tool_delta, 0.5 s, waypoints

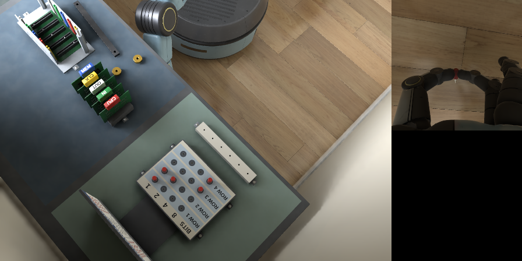R -85 1719 434, -21 96 -19, -75 -3 67, 4, tips 0 -16 158, 30 100 173, 0 11 160, -30 100 174. Base. Camera 1783, 4 95 31, 100 -4 0

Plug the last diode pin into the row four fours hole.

R343483377503561494496t500502499i500500500m500494497r500500500 B500500500
